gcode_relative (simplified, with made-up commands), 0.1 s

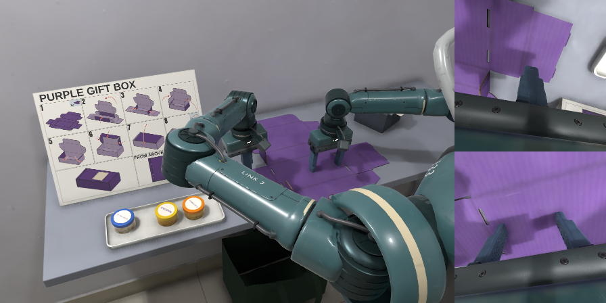R 511 -44 855, 0 0 -100, 1 100 0, 75. L 535 193 897, 1 -11 -99, 0 99 -11, 0. Base. Camera -182 501 1569, 74 -26 -62, -34 -94 -1

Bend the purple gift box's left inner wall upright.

T1 G91 G1 X0.0 Y0.0 Z0.0 A0.0 B0.0 C0.0 S75.0
T2 G91 G1 X-4.9 Y17.5 Z-7.0 A0.9 B0.0 C0.0 S0.2
